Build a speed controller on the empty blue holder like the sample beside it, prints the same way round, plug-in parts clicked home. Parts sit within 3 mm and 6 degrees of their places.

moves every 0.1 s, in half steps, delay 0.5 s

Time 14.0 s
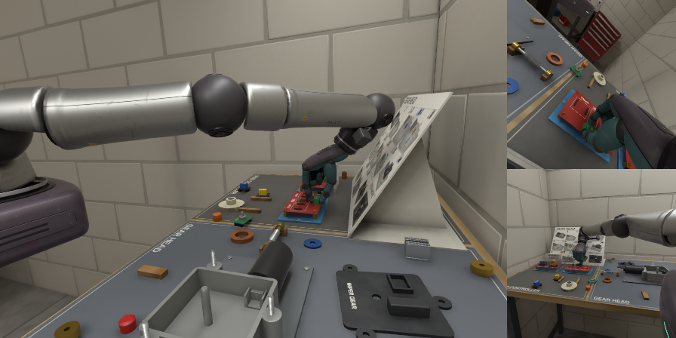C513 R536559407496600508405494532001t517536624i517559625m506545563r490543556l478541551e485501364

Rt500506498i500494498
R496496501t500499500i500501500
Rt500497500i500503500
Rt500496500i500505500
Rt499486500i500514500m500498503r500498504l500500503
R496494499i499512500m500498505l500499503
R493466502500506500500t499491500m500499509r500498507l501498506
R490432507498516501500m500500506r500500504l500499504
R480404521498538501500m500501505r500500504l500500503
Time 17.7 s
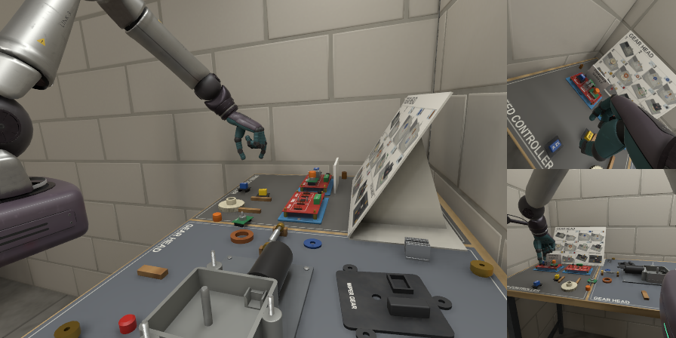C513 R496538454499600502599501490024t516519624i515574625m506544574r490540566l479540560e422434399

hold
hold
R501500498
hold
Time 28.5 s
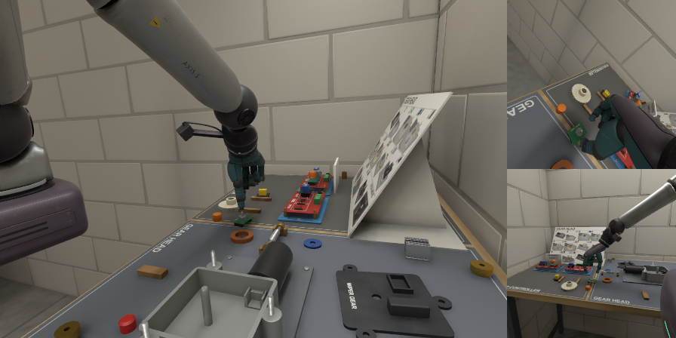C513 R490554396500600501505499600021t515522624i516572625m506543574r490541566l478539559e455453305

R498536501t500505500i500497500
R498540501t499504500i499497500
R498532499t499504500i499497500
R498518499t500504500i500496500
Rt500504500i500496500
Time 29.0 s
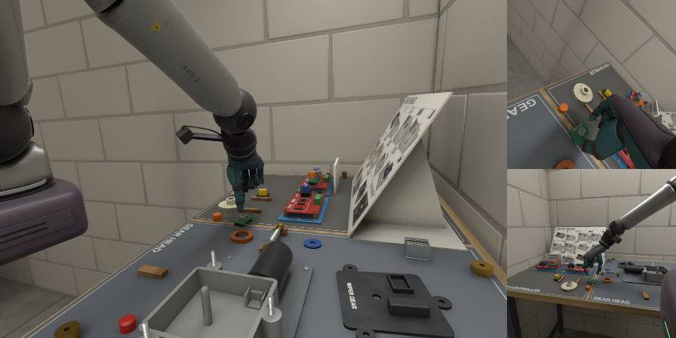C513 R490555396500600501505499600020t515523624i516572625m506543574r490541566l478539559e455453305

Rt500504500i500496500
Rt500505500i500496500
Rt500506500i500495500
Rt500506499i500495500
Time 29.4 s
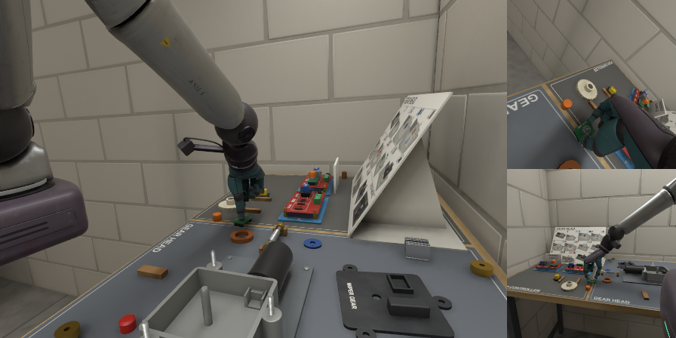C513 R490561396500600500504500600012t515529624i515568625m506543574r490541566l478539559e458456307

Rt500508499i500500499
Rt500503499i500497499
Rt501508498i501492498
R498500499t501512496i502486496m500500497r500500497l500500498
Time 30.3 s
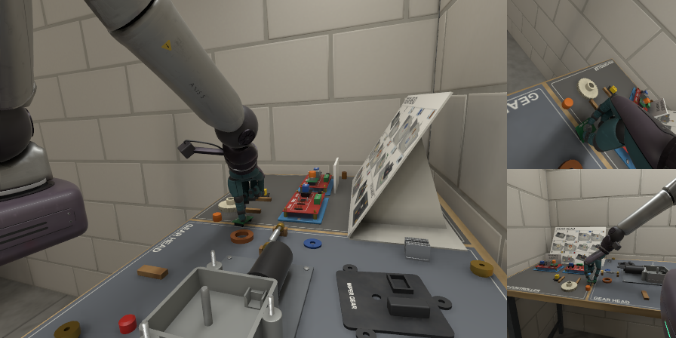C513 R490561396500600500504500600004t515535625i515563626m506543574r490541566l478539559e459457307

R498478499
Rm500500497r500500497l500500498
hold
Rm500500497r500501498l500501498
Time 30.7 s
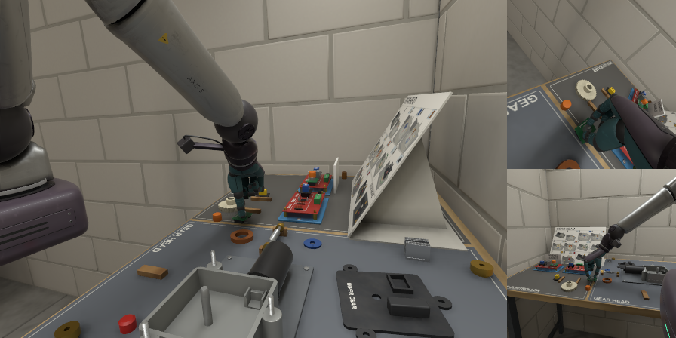C513 R490559396501600500504500600003t515535625i516561625m506543571r490541562l479539556e457455306

R502496501
R517474505500498500500m500501498r499501499l500501499
R537452508500496500500
R569444513500490500500
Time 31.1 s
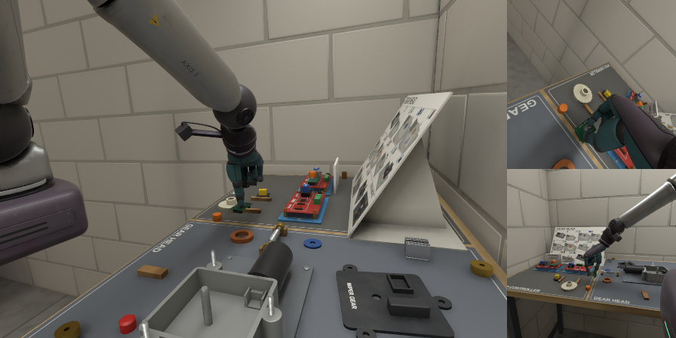C513 R490553396501600500504500600002t515535625i515562625m506544567r490540559l479540554e454452306

R595450516500486500500r500501499l500501499
R617470520500482500500
R623488522500480500500
R609512520500482500500
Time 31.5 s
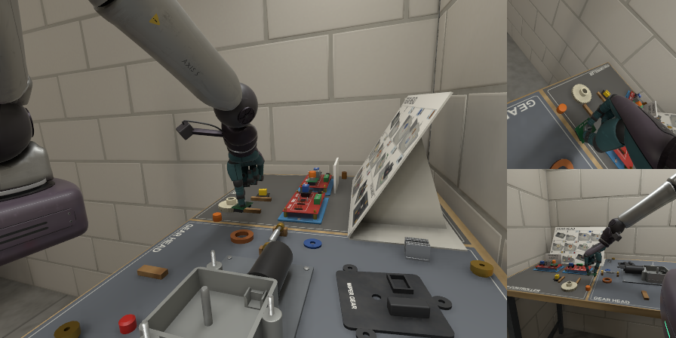C513 R491552396500600500504500600003t515535625i515562625m506544564r490541557l478541552e454452306

R587528516500486500500
R552544508
R524548505501496498500
R504536501
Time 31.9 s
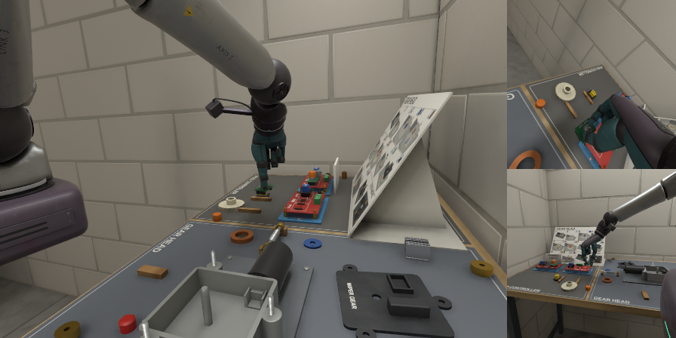C513 R506543399500600500496500600003t515535624i515562625m506545563r490542556l478542551e460456309

hold
hold
hold
R498498499
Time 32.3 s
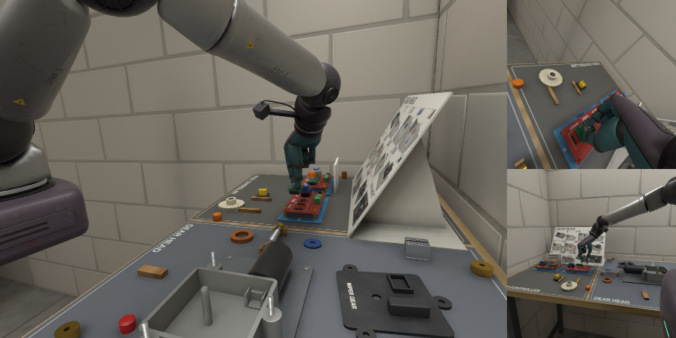C513 R523547402500600500487500599003t515535624i515562625m506545563r490542556l478542551e471468316

R498500499
R501502498
R498508499
R498510499
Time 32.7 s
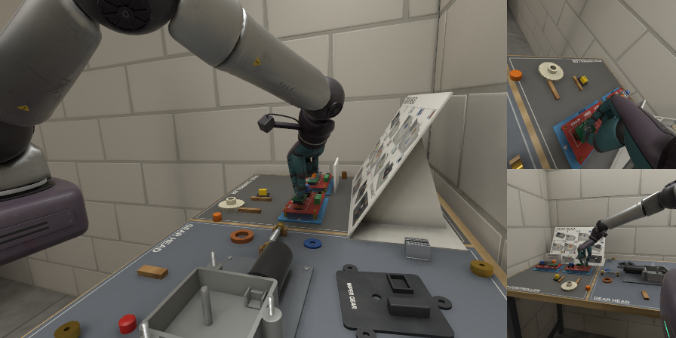C513 R524552402500600500486500599003t515535624i515562625m506545563r490542556l478542551e473471317

R498512499
R498512499
R498512499
R496512499498500499500
R496514499
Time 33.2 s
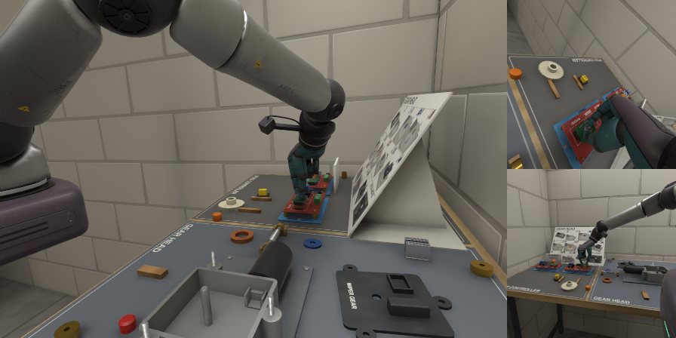C513 R525553402500600500486500599003t515535624i515562625m506545563r490542556l478542551e473471317

R498518499
R499524498
R499528498e505524495
R499532498e507526496
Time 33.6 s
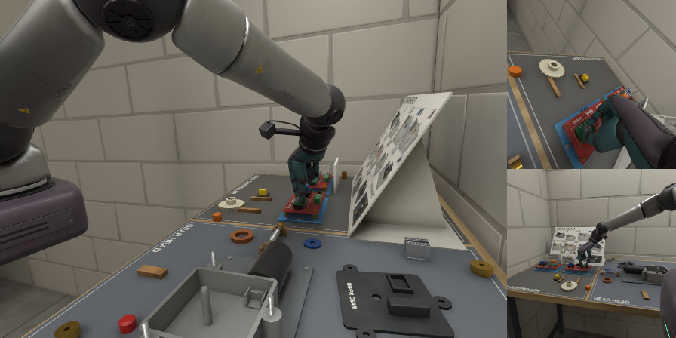C513 R525555402500600501486499599003t515535624i515562625m506545563r490542556l478542551e473473317

R499536498e507524498
R499540498e508522500
R500502500
hold
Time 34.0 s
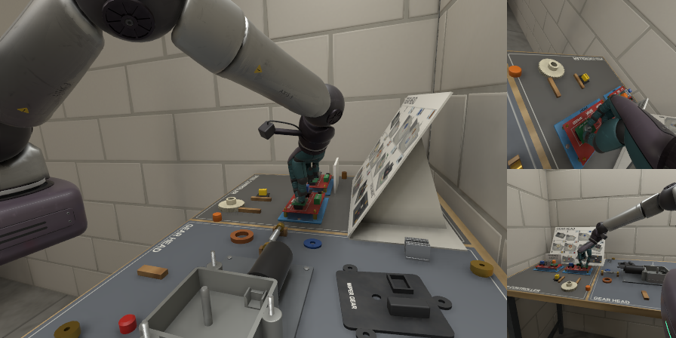C513 R524555403501600500486500599003t515535624i515561625m506545563r490542556l478542551e474473317

hold
hold
hold
hold
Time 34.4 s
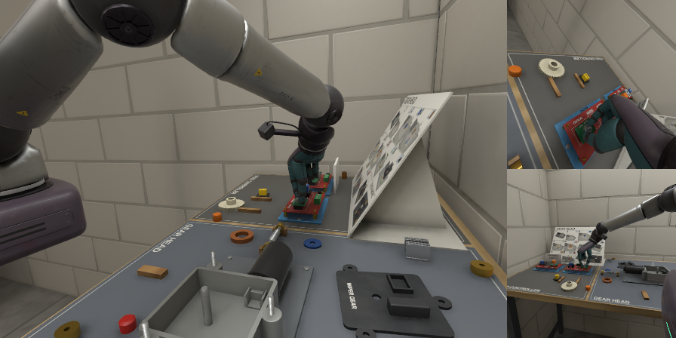C513 R524555403501600500486500599003t515535624i515561625m506545563r490542556l478542551e474474317

R499500498500500500500t500510498i501492498
Rt500502500i500499500
Rt500498500i500502500
Rt500496500i500503500
R498500499t500490500i500507500m500500502r500499501l500499501
R496492499t500484500i500514500m500499505r500497503
R494464498t500483499i500515500m500499504r500499506l501498505
R482438499500498500500t500491499i500508499m500499507r500499505l501499503
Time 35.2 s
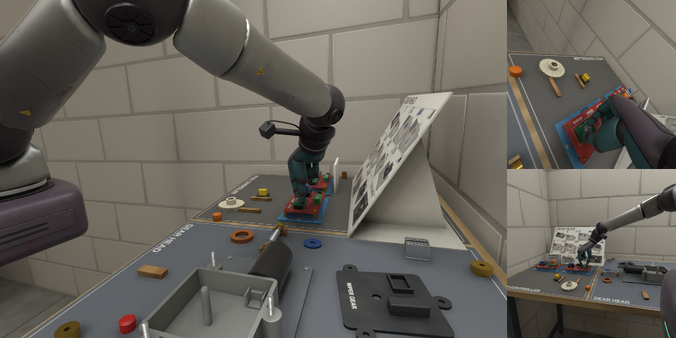C513 R524555402500600500486500599004t515535625i515562625m506545563r490542556l478542551e474473317

R442440500500490500500t500499500i500499500m500500506l501499506
R398464503502482501500t500503500m500500505r500500502
R366486502502476501500i500497500r500500502l500499504
R356496503502476501500t500502500m500500501r500500502
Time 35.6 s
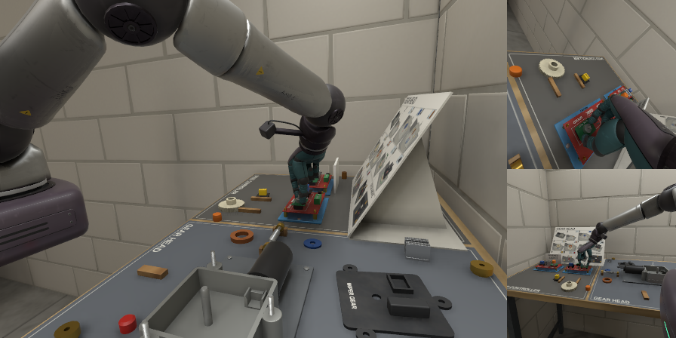C513 R525555402500600500486500599017t515525625i515570625m506544565r490541557l478541552e474473317

R352500502500474500500m500500501r500500502e462470466
R354504503500476500500r500500502e466476472
R366514502500478500500
R385524501502480501500
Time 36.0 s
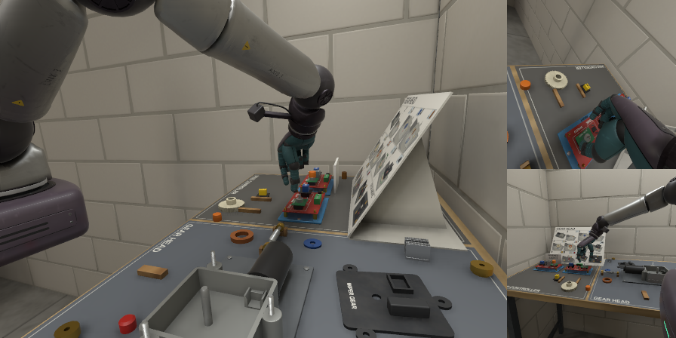C513 R516546403500600500481500598027t515518624i515576625m506543573r490540563l479539558e469466314

R419540500502486501500
R452548501
R479538500
R492520500
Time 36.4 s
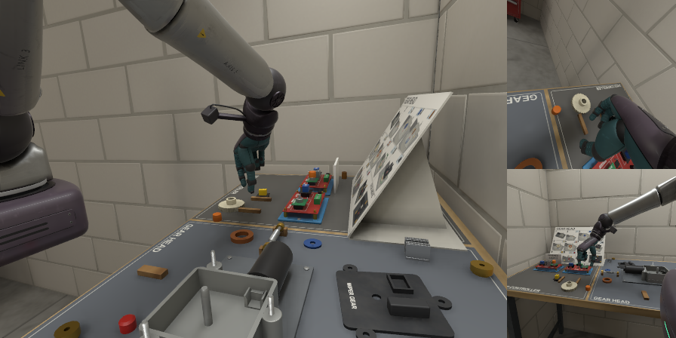C513 R491546403501600500466500594024t515520624i516574625m506543574r490540565l478539560e462460308

hold
hold
hold
hold
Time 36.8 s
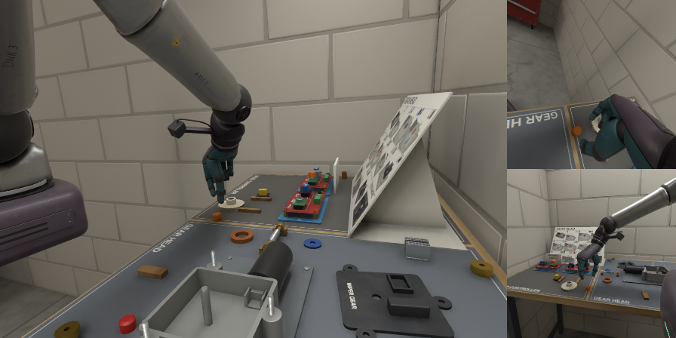C513 R475552403501600501458499591024t515520624i516574625m506543574r490540566l478539560e461460307

hold
R500500500
hold
R500500500
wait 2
R499522502498498499500t500504500i500497500
R499542502496498501500
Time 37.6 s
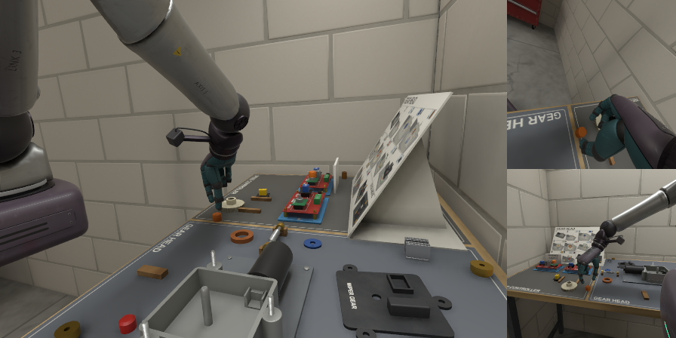C513 R474555403500600501458499591024t515520624i516574625m506543574r490540566l478539560e462461307

R499548502t500504500i500497500
R499536502t500504500i500497500
R498520499
Rt499504500i499497500
Rt499504500i499497500
Rt500504500i500497500
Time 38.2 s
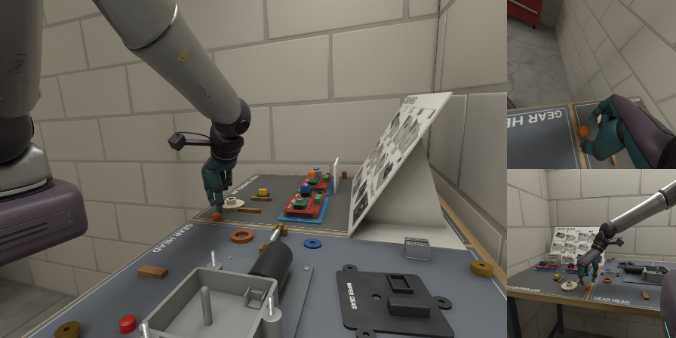C513 R474559404500600500457500590021t515522624i516572625m506543574r490540566l478539560e464463308

Rt500504500i500496500
Rt500504500
Rt500504500i500496500
Rt500499500i500501500
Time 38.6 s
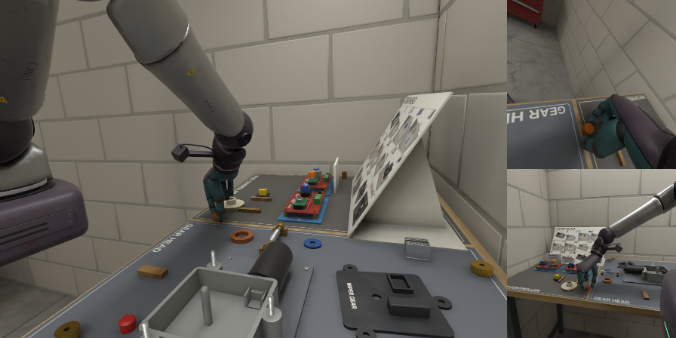C513 R474563404500600499457500590015t515526624i515570625m506543574r490540566l478539560e466465310

Rt501504499i501495499m500500499
R498498499t501510497i501490497m500500497r500500497l501500498
R498488499t502514495i502487496
R498474499t501513496m500500497r500500497l501501497
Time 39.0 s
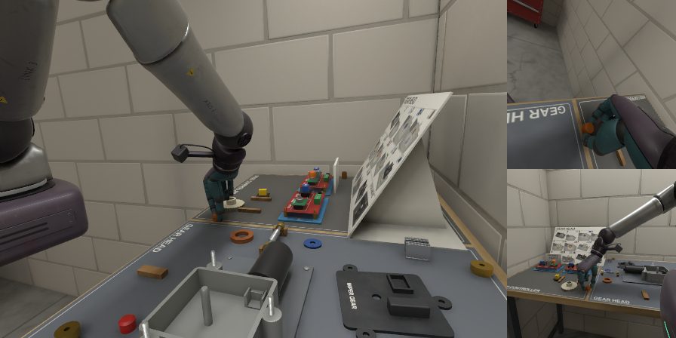C513 R474563404500600499457501590009t515531624i515566625m506543574r490540566l478539560e466465310

R498458499t501513496i502487496m500500497r500500497
R498448501m500500497r500500497l501500497
R496460499m500500497r500500497l500500498
R498478499m500500497r500500497l500500498
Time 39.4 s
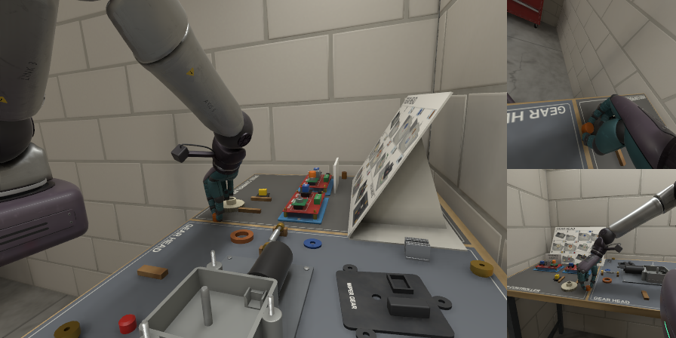C513 R474563404500600499457501590007t515532624i516565625m506543573r490540565l479539559e466465310

Rm500500497r500501497l500500498
hold
Rm500500497l500501498
R500496500
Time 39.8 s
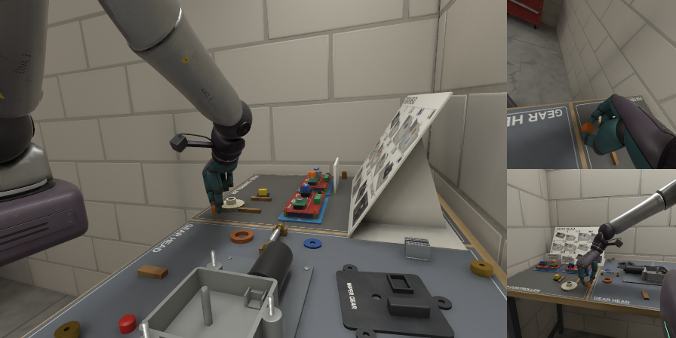C513 R474557404500600499457501590006t515533624i516564625m506544569r490540561l479540556e464462309

R516474500500506500500m500501498r499501499
R538450498500516500500
R569438498500530500500m500501499r500501499l500501499
R594442497502542501500
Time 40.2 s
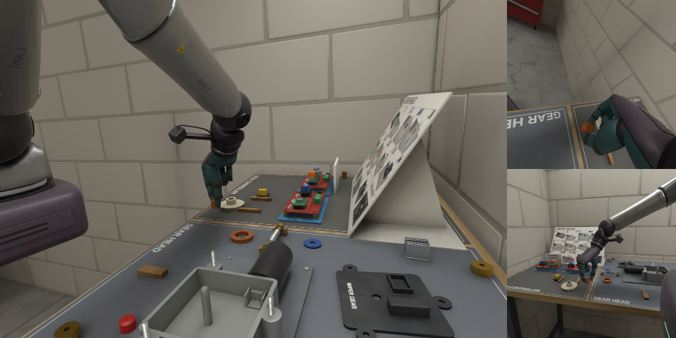C513 R474555404500600499457501590006t515533624i516564625m506544566r491540558l479539553e462460308

R617458497502554499500
R628476496501562498500r499502499
R632490495500564500500
R630498495500564500500
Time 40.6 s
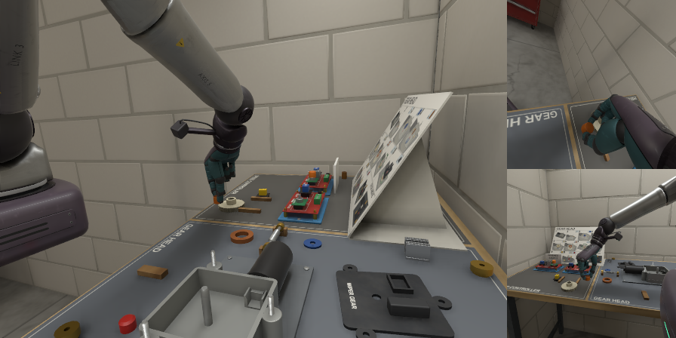C513 R477551404500600499460501592006t515533624i516564625m506544563r490541557l478541552e461459308

R621504496501560498500
R605512496501552498500e520498539
R573528498501538498500
R544538498501524498500
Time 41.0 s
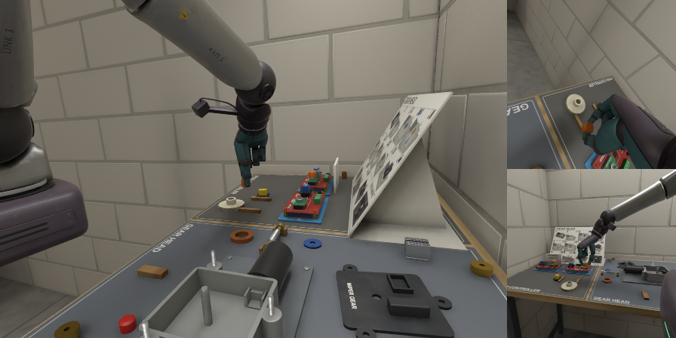C513 R496543403500600500489500599007t515533624i516564625m506545562r490542556l478541551e459454310

R519530499
hold
hold
hold
